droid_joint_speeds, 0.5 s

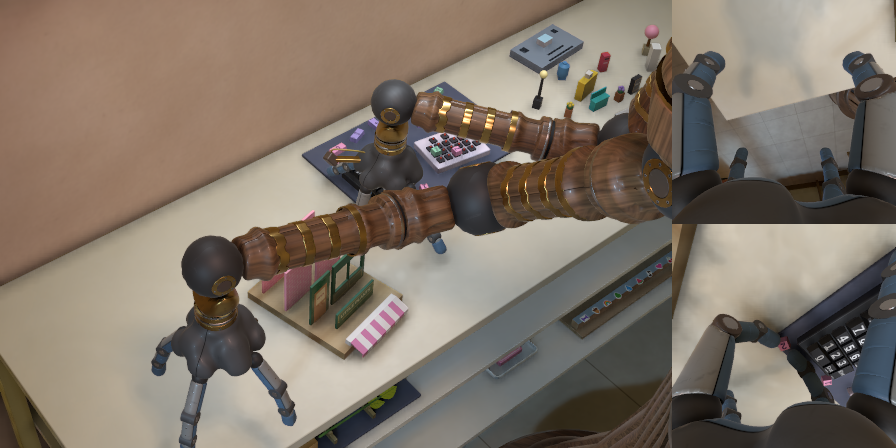R joints 53 11 -64 92 10 -97 124, 585 -231 17, 0 0 -100, -38 -92 0, 21, tips 0 -21 163, 146 0 157, 0 20 163, -146 0 158. L joints -42 45 87 98 -45 -98 39, 630 358 157, 0 0 -100, 0 -100 0, 195, tips 0 110 179, 110 0 179, 0 -110 179, -110 0 179. Torso joints 531. Base. Camera 151 1156 1469, 25 -65 -72, -92 -39 3

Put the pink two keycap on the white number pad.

[0.00, 0.00, 0.00, -0.01, 0.00, 0.01, 0.00, 0.95, 0.000, 0.017, 0.000, 0.000, 0.000, 0.000, 0.000, -0.005, 0.000, 0.000, 0.000, 0.000, 0.00, 0.00, 0.00, 0.00, 0.00, 0.00, 0.00, 0.00, 0.000, 0.000, 0.000, 0.000, 0.000, 0.000, 0.000, 0.000, 0.000, 0.000, 0.000, 0.000, 0.000, 0.000, 0.000, 0.000]
